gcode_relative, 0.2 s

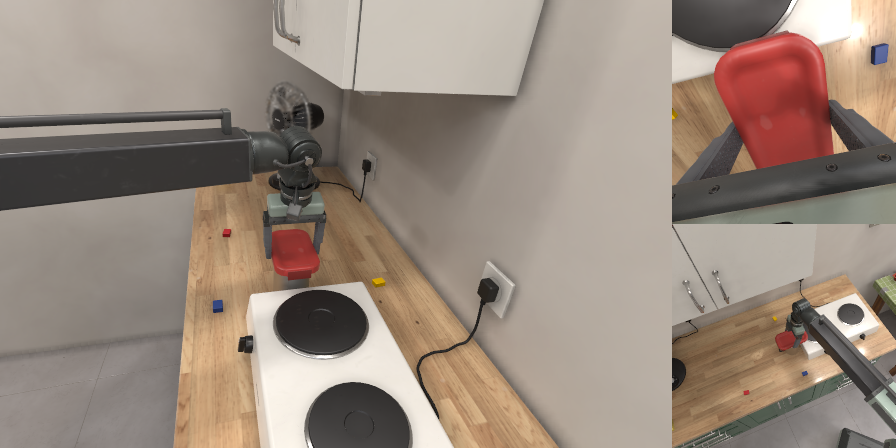R 472 746 142, -14 15 -98, -71 -70 -1, 97. Camera 882 138 610, -40 79 -48, 87 49 8

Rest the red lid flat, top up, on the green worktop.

G91 G1 X-5.7 Y5.8 Z0.4 A0.0 B0.0 C0.0 S91.3
